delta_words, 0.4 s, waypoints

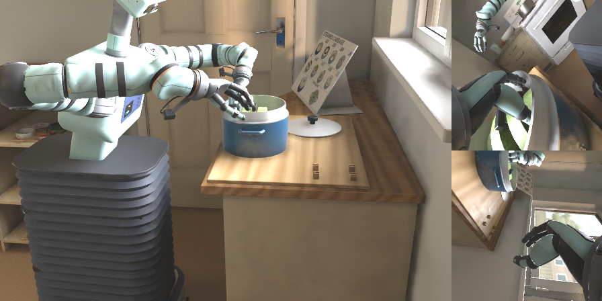R 31 324 1045, 76 64 -12, 36 -26 89, 31, tips 13 18 105, 18 61 105, 3 62 106. L 16 469 1479, -2 99 -16, 19 16 97, 81, tips 13 12 103, 18 -91 103, 3 -91 105. Base. Camera 589, -1 37 93, 100 3 0

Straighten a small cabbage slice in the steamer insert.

R right 0 tipaway 0t499500500i500500500 L down 30 tipaway 0t500500500i500500500m500500500 B500500500
